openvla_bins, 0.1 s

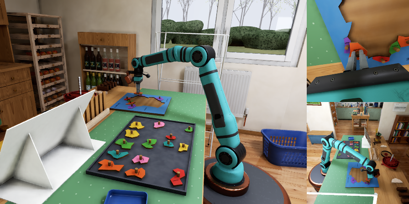R -122 -88 1625, -4 94 33, -18 32 -93, 10. Camera 527, 4 -94 -33

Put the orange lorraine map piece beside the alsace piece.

128 132 129 128 128 128 1
